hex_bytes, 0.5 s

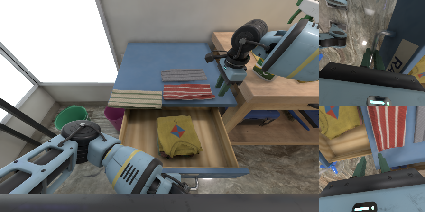R 250 361 369, -1 100 0, 0 0 100, 35. L 41 547 42, 0 97 24, -1 -24 97, 12. Base. Head 0 52. Camera 570, 0 79 62, 100 0 0

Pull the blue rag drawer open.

800800800800800800AE28017697DC800800800FFD800800800800800
